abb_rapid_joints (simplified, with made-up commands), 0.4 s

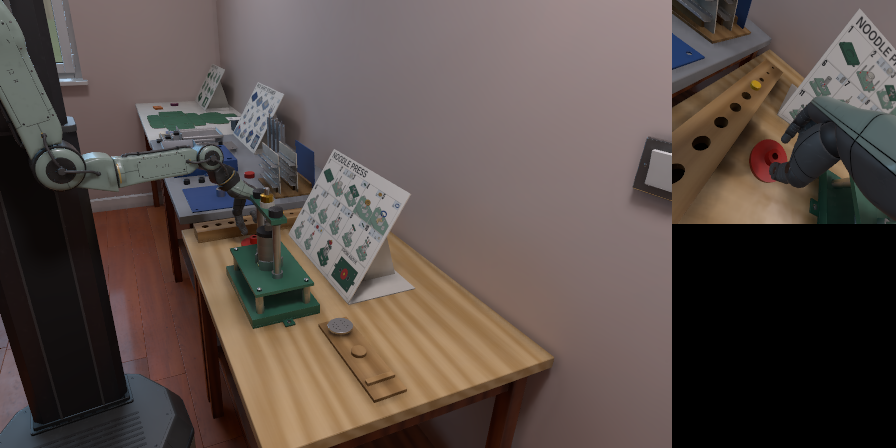R joints -96 5 86 -10 -56 16, 37 536 816, 1 -1 -100, 13 99 -1, 23, tips 19 27 148, 20 86 150, 8 52 89, -13 49 79. Torso joints 765. Base. Camera 1246 85 1397, -78 47 -40, 51 86 3
MoveAbsJ [-95.6,5.1,86.0,-9.7,-55.8,15.9], v10, fine, tool0;
g_MoveTo 23.3;
Set_thumb [19.3,26.9,148.3];
Set_index [19.9,86.2,149.9];
Set_middle [7.8,52.4,89.4];
Set_ring [-13.5,48.5,79.5];
Set_torso [764.9];
Set_base [0.0,0.0,0.0];

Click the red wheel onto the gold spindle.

MoveAbsJ [-95.3,4.9,85.1,-9.3,-54.2,15.9], v10, fine, tool0;
Set_thumb [19.2,26.6,148.4];
Set_index [19.3,85.6,149.8];
Set_middle [7.7,52.5,89.7];
Set_ring [-13.5,48.4,79.3];
